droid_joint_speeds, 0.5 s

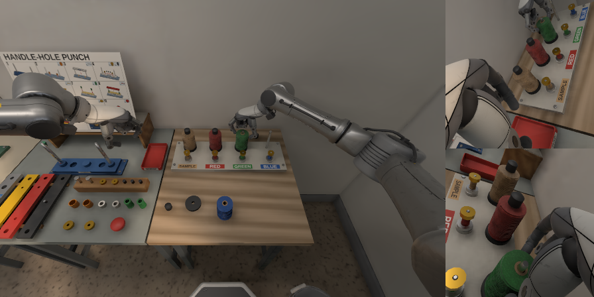R joints 57 36 -52 82 83 -62 -17, 705 -83 96, -13 6 -99, 43 90 -1, 35, tips 13 15 128, 16 85 125, 7 48 68, -12 47 60. L joints 85 92 -99 131 78 -30 18, 548 301 222, 0 0 -100, -71 71 0, 24, tips 15 -23 122, 17 -79 124, 7 -47 80, -11 -43 71. Torso joints 752. Base. Head 0 48. Camera 135 1 648, 67 0 -75, 0 -100 0

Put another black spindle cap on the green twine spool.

[0.03, 0.02, 0.01, 0.03, 0.01, -0.03, 0.04, 0.61, 0.001, 0.002, -0.004, 0.000, 0.003, 0.004, 0.000, -0.001, 0.021, 0.002, -0.005, 0.020, 0.00, 0.00, 0.00, 0.00, 0.00, 0.00, 0.00, 0.77, 0.000, 0.000, 0.000, 0.000, 0.000, 0.000, 0.000, 0.000, 0.000, 0.000, 0.000, 0.000, 0.000, 0.000, 0.000, 0.000, 0.00, 0.00]
